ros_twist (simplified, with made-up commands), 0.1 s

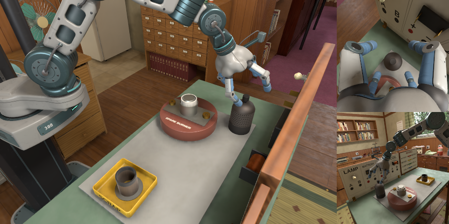R 708 359 193, 47 28 -84, -16 -91 -39, 111, tips 0 -65 158, 65 0 158, 0 65 157, -65 0 157. Camera 767 -296 584, -37 69 -63, 89 46 -3

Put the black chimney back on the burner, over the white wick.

twist: {linear: {x: 0.001, y: 0.002, z: -0.138}, angular: {x: -0.14, y: 0.26, z: 0.00}}
gripper: {position: 0.112}
thumb: {thumb_x: 0.000, thumb_y: 0.000, thumb_z: 0.000}
index: {index_x: 0.000, index_y: 0.000, index_z: 0.000}
middle: {middle_x: 0.000, middle_y: 0.000, middle_z: 0.000}
ring: {ring_x: 0.000, ring_y: 0.000, ring_z: 0.000}
